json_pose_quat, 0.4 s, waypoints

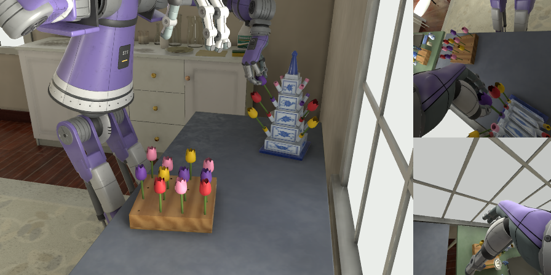R 538 -430 526, 0 0 -100, 97 -26 0, 96, tips 15 -12 123, 21 106 124, 4 106 125, -13 107 122. L 395 265 279, 32 30 -90, 29 87 39, 23, tips 15 -27 124, 24 -65 125, 6 -64 125, -10 -40 64. Base. Camera 836 -944 622, -43 81 -40, 88 47 1
{"right": {"position": [0.538, -0.430, 0.526], "rotation": [0.002, 0.793, 0.609, 0.000], "gripper": 0.096, "thumb": [0.015, -0.012, 0.123], "index": [0.021, 0.106, 0.124], "middle": [0.004, 0.106, 0.125], "ring": [-0.013, 0.107, 0.122]}, "left": {"position": [0.395, 0.265, 0.279], "rotation": [0.136, 0.176, 0.958, 0.181], "gripper": 0.023, "thumb": [0.015, -0.027, 0.124], "index": [0.024, -0.065, 0.125], "middle": [0.006, -0.064, 0.125], "ring": [-0.010, -0.040, 0.064]}, "base": [0.000, 0.000, 0.000]}

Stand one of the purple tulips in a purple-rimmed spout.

{"left": {"position": [0.396, 0.266, 0.279], "gripper": 0.035, "thumb": [0.015, -0.022, 0.124], "index": [0.024, -0.072, 0.125], "middle": [0.007, -0.073, 0.125], "ring": [-0.010, -0.040, 0.066]}}
